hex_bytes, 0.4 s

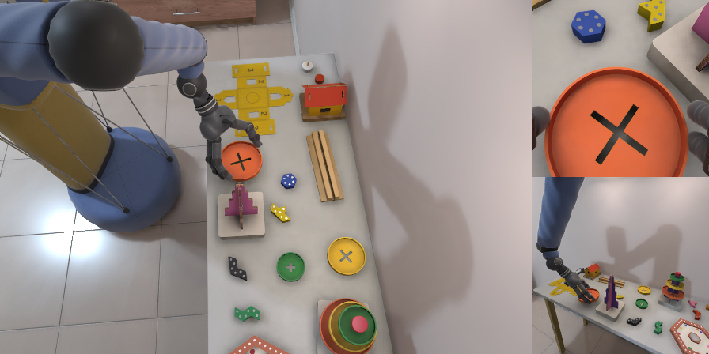R -93 982 517, 42 81 -41, -63 -6 -77, 123, tips 0 -75 176, 15 69 178, -15 72 178. Base. Camera 1038, -2 91 42, 100 2 0

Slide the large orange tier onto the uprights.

A8A88051178F7F38AF376800800800800800800800800800800800800
